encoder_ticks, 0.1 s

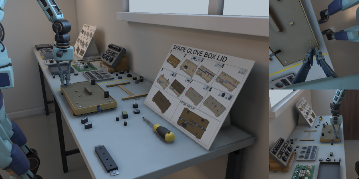R joints -51 32 -51 138 54 35 53, 333 47 56, -4 6 -100, -99 12 5, 10. Torso joints 417. Base. Camera 143 -1171 422, 41 85 -33, 90 -44 -1
1467,2415,1472,3622,2666,2446,2646,10,417,0,0,2048

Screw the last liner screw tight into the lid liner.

1453,2418,1461,3622,2667,2449,2688,13,417,0,0,2048
